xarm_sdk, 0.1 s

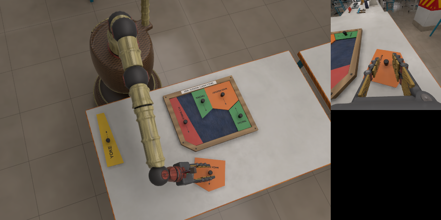R 881 -68 63, 35 75 -56, 91 -42 0, 42. Base. Camera 896 -401 1346, -27 25 -93, 57 82 6
arm.set_servo_cartesian([880.6, -68.1, 63.2, 179.9, -55.7, 65.2])
arm.set_gripper_position(272)
base.move(0.0, 0.0, 0.0)

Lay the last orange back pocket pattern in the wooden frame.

arm.set_servo_cartesian([886.2, -57.4, 45.1, 180.4, -56.4, 64.8])
arm.set_gripper_position(194)
base.move(-0.1, -0.1, 0.0)
